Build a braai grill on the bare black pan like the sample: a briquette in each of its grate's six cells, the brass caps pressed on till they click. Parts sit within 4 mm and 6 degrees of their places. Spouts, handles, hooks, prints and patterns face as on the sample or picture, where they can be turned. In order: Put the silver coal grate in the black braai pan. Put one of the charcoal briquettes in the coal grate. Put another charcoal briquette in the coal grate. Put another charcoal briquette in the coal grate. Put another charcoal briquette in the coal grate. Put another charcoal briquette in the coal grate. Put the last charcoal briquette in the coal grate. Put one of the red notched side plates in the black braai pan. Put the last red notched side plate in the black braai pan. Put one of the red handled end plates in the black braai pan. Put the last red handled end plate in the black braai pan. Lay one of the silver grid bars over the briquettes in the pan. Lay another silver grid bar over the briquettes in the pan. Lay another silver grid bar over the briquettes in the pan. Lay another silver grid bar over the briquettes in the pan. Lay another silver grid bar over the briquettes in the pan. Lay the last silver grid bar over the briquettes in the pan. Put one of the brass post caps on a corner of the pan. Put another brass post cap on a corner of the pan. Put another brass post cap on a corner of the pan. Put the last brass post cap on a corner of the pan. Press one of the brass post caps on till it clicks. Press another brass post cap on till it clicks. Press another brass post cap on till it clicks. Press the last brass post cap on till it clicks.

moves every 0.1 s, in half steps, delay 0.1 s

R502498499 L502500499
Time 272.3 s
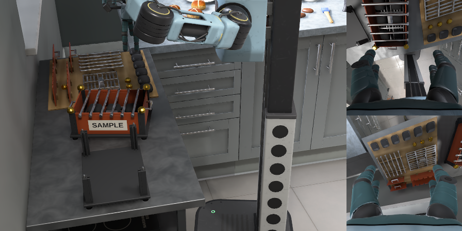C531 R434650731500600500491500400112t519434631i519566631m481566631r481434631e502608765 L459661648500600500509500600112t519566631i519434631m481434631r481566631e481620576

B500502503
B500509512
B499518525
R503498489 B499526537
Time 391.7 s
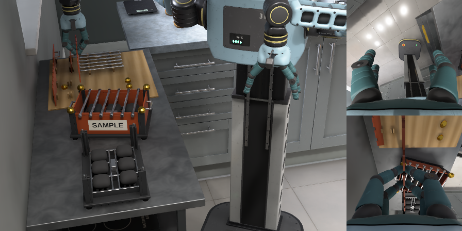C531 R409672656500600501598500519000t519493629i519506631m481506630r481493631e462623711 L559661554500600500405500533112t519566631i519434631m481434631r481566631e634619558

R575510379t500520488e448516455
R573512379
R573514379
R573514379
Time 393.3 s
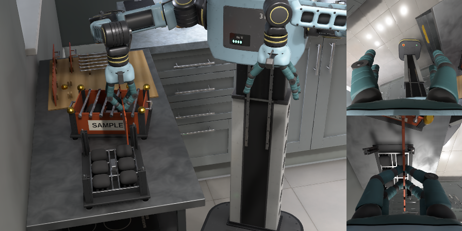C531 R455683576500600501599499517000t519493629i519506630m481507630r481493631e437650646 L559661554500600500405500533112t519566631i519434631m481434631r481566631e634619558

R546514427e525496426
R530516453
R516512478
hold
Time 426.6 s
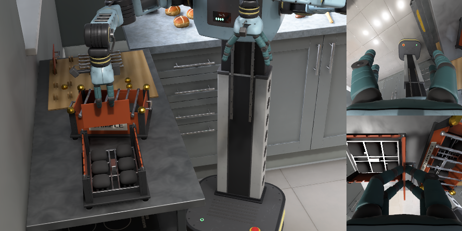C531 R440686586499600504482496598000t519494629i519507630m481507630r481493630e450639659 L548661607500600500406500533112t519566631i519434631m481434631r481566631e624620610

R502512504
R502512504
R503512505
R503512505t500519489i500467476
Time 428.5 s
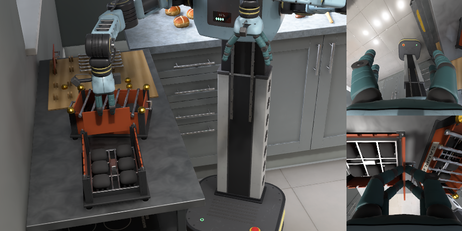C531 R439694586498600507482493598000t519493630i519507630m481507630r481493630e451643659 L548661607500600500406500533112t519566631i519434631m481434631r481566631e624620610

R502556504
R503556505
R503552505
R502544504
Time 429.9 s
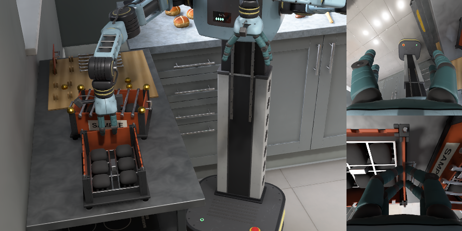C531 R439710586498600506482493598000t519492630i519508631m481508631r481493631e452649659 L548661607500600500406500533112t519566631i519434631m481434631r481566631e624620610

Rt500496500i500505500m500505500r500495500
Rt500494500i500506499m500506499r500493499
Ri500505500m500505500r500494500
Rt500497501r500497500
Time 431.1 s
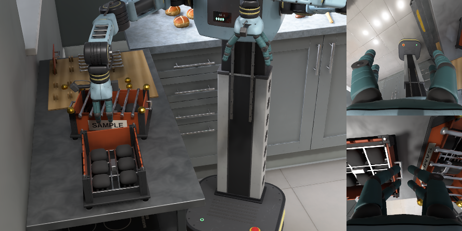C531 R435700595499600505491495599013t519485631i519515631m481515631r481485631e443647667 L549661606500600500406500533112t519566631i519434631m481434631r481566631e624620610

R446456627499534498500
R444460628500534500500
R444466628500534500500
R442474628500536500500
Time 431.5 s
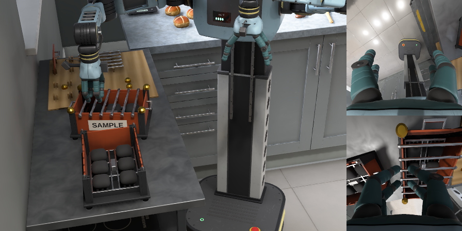C531 R426694615500600504510496599013t519485631i519515631m481515631r481485631e430645687 L548661607500600500406500533112t519566631i519434631m481434631r481566631e624620610

R443482630500536500500
R442490633500536500500
R444496632500536500500
R443504630500534500500
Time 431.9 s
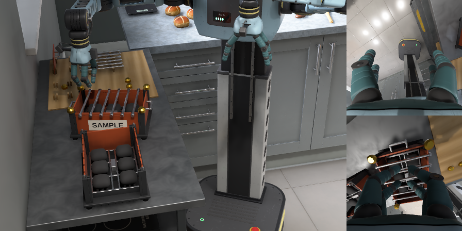C531 R415691639500600502533498594013t519485631i519515631m481515631r481485631e425643713 L548661607500600500406500533112t519566631i519434631m481434631r481566631e624620610

R443510630500534500500
R443514630498534501500
R443516630498534501500
R445516629498534501500
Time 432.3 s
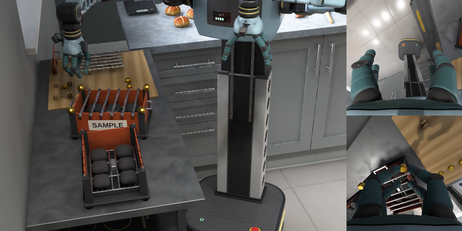C531 R405693660500600501551499586013t519485631i519515631m481515631r481485631e428639733 L548661607500600500406500533112t519566631i519434631m481434631r481566631e624620610

R445516629500534500500e535484586
R445514629500534500500
R445516629499534503500
R445516629499534503500
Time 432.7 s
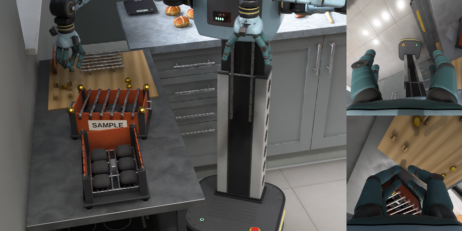C531 R396696679501600500565500576013t519485631i519515631m481515631r481485631e433637744 L548661607500600500406500533112t519566631i519434631m481434631r481566631e624620610

R445516629499534503500
R445514629499534503500
R444514628499534503500e531494538
R444514628499534503500e524500530
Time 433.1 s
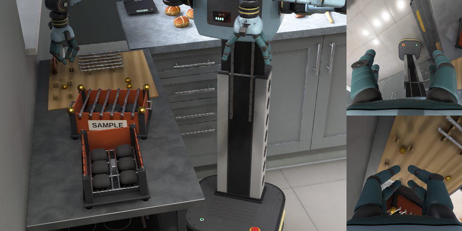C531 R386699700500600499578501562013t519485631i519515631m481515631r481485631e440634754 L548661607500600500406500533112t519566631i519434631m481434631r481566631e624620610

R444516628501534502500e521502523
R445516629502534504500e513506516
R445516629500534504500
R446514627500534504500
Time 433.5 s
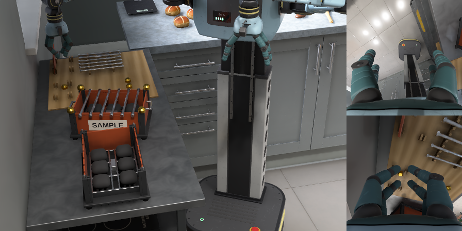C531 R375702724498600498590502543013t519485631i519515631m481515631r481485631e444634759 L548661607500600500406500533112t519566631i519434631m481434631r481566631e624620610

R446514627499534503500
R448514619502532504500
R454512607502528504500
R464510584502522504500
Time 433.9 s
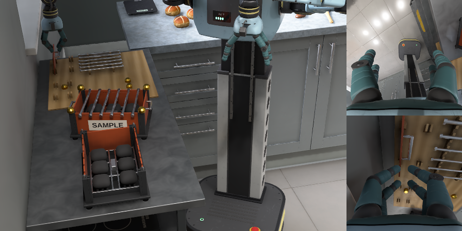C531 R366705744497600498597503526013t519485631i519515631m481515631r481485631e442636757 L548661607500600500406500533112t519566631i519434631m481434631r481566631e624620610

R475506560501516502500
R487502531
hold
R500498504
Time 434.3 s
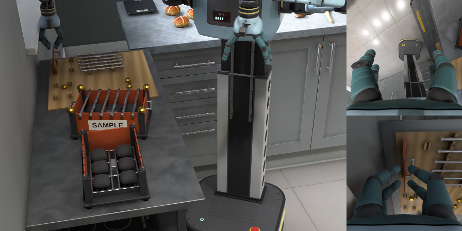C531 R362706751497600499598504519013t519485631i519515631m481515631r481485631e440637755 L548661607500600500406500533112t519566631i519434631m481434631r481566631e624620610

R501498502501500502500
R503498501
hold
hold
hold
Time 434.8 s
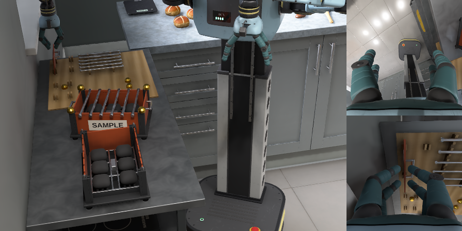C531 R362706751496600499598504519013t519485631i519515631m481515631r481485631e440637755 L548661607500600500406500533112t519566631i519434631m481434631r481566631e624620610

hold
hold
R504498498
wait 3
R502514499
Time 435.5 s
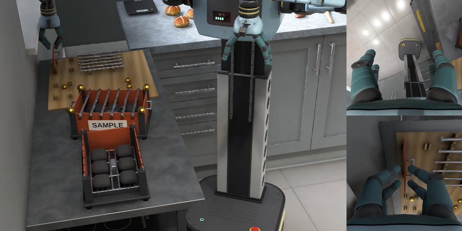C531 R362706751496600499598504519013t519485631i519515631m481515631r481485631e440637755 L548661607500600500406500533112t519566631i519434631m481434631r481566631e624620610

R502528499
R504536498
R503534501
R504524503
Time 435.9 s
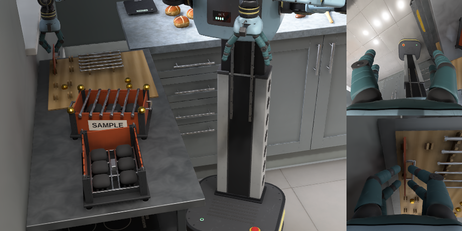C531 R362711751496600499598504519013t519485631i519515631m481515631r481485631e439639754 L548661607500600500406500533112t519566631i519434631m481434631r481566631e624620610

hold
hold
hold
hold
Rt500505500i500496500m500496500r500504500
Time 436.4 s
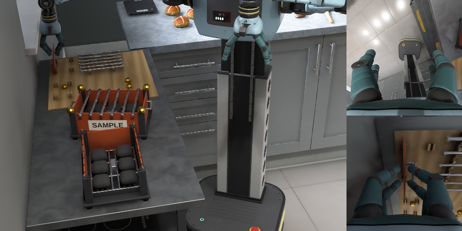C531 R362713751496600499598504519013t519485631i519515631m481515631r481485631e439639754 L548661607500600500406500533112t519566631i519434631m481434631r481566631e624620610

hold
Rt500505500m500496500r500504500
Rt500505500i500496500m500496500r500504500
Rt500505500i500496500m500496500r500504500
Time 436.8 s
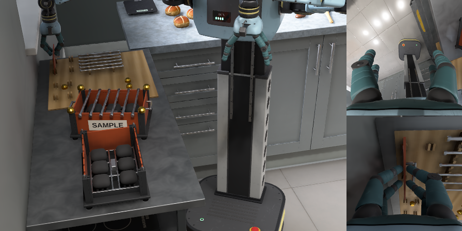C531 R362713751496600499598504519004t519491631i519511631m481511631r481489631e439639754 L548661607500600500406500533112t519566631i519434631m481434631r481566631e624620610

Rt500505500i500496500m500496500r500504500
Rt500500499i500501500m500501500r500504500
R503498501t500502499i500499500m500499500
Rt500511495i500485493m500485493r500513494
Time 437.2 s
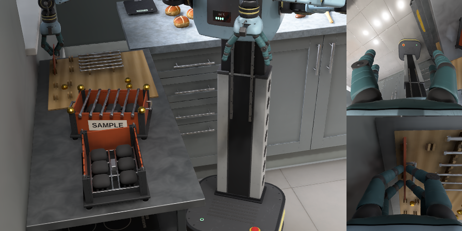C531 R362713751496600499598504519002t519492631i519511631m481510631r481492631e439639754 L548661607500600500406500533112t519566631i519434631m481434631r481566631e624620610

Rt500519490i500472484m500471484r500524485
Rt500524485i500464475m500464475r500532476
hold
R504488500
R504472500
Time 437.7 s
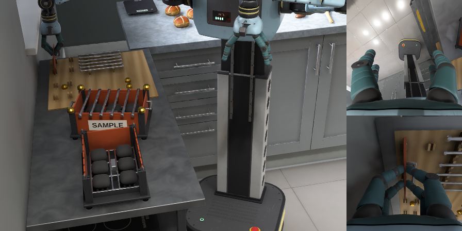C531 R362713751496600499598504519000t519495630i519508631m481508631r481494630e439639754 L548661607500600500406500533112t519566631i519434631m481434631r481566631e624620610

R506452499e508494512
R510436497
R526426489
R547426474500502500500
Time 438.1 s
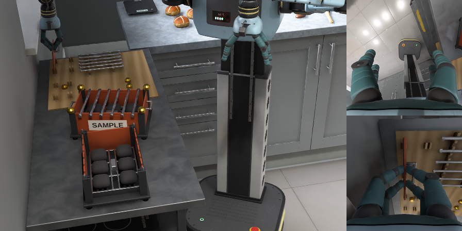C531 R363706750496600499598504519000t519495630i519508631m481508631r481494630e440638755 L548661607500600500406500533112t519566631i519434631m481434631r481566631e624620610

R561424453500508500500
R566422432499516498500
R562420414500526496500
R555420405500534496500
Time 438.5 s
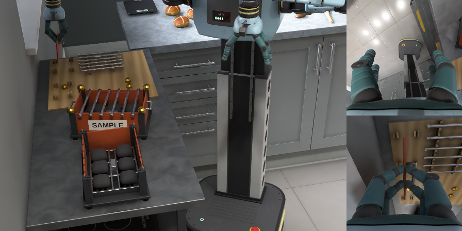C531 R372694742496600500599504513000t519495630i519508631m481508631r481494630e447632762 L548661607500600500406500533112t519566631i519434631m481434631r481566631e624620610

R547424404499538494500e499480494
R541430409497536495500e493490490
R536442425497532495500
R527454443498524496500
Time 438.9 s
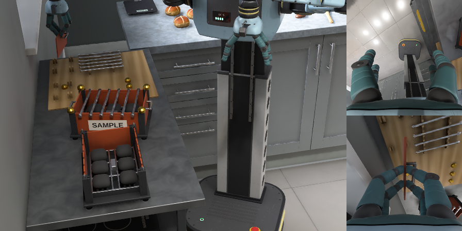C531 R380681725499600500600501491000t519495630i519508631m481508631r481494630e448627762 L548661607500600500406500533112t519566631i519434631m481434631r481566631e624620610

R520470465499516498500
R513482482499508498500
hold
hold
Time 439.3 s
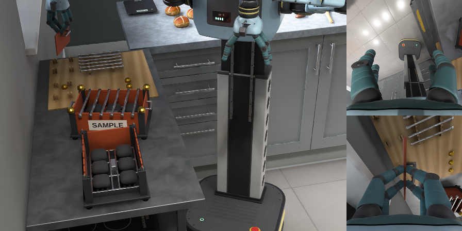C531 R382677721500600500599500484000t519495630i519508631m481508631r481494630e447627761 L548661607500600500406500533112t519566631i519434631m481434631r481566631e624620610

R503496501
hold
Rt500522487i500466475m500466475
B505504498
B514510494
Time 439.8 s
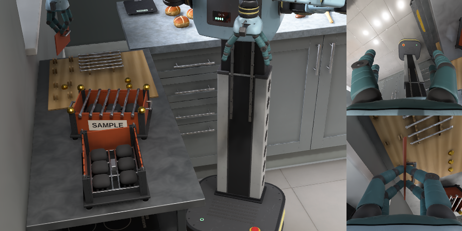C531 R382677721500600500599500484000t519495630i519508631m481508631r481494630e448627760 L548661607500600500406500533112t519566631i519434631m481434631r481566631e624620609

B524517490
B532523487
B540528484
B546532481
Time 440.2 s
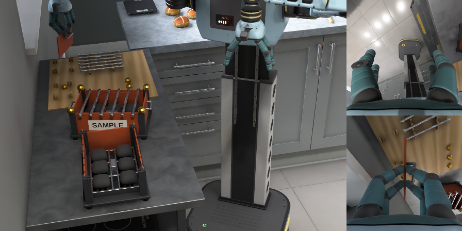C531 R386677714500600500598500481000t519495630i519508631m481508631r481494630e452627753 L549661594500600500407500536112t519566631i519434631m481434631r481566631e625620598

B550536479
B553537478
B554537478
B552536479
